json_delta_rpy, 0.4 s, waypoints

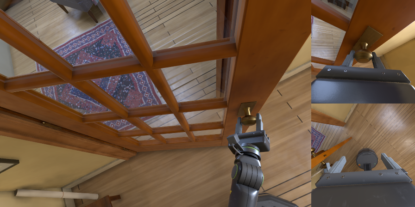R 583 41 1137, 0 0 -100, 0 -100 0, 110. L 456 326 955, 89 12 -44, 34 -83 45, 52. Camera 236 379 1723, 22 34 -92, 34 -91 -25

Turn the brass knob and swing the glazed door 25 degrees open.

{"right": {"position": {"x": 0.5, "y": -0.5, "z": 0.2}}, "left": {"position": {"x": -32.5, "y": -12.9, "z": 1.8}, "rotation": {"roll": -5.9, "pitch": -2.6, "yaw": -1.8}, "grip": 0.34}}
